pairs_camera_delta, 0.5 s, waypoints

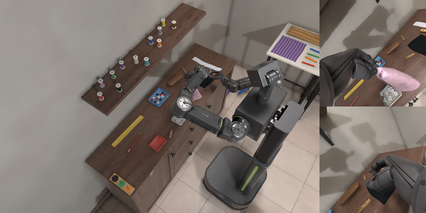R 384 -233 1961, -91 -3 42, 27 -81 52, 22, tips 13 22 105, 20 56 105, 5 57 105, -8 34 56, -18 33 50. L 206 -166 1739, 7 55 83, 68 58 -44, 0, tips 14 -38 102, 20 -47 104, 5 -45 103, -9 -36 47, -18 -35 43. Base. Camera 1903, -7 -55 -83

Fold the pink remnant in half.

R: position x=+1 y=-1 z=+0 rotation rx=-0.1 ry=+0.0 rz=+0.0 grip=-1 thumb thumb_x=+0 thumb_y=+0 thumb_z=+0 index index_x=+0 index_y=+1 index_z=+0 middle middle_x=+0 middle_y=-1 middle_z=+0 ring ring_x=+0 ring_y=+1 ring_z=+0 little little_x=+0 little_y=+0 little_z=-1 | L: position x=-26 y=-29 z=+21 rotation rx=+0.4 ry=+0.5 rz=+0.9 thumb thumb_x=+1 thumb_y=-6 thumb_z=-3 index index_x=-1 index_y=+5 index_z=-2 middle middle_x=+0 middle_y=+3 middle_z=-1 ring ring_x=+0 ring_y=+0 ring_z=+0 little little_x=+1 little_y=+1 little_z=+0 | base forward=-37 left=+0 turn_left=+0.9
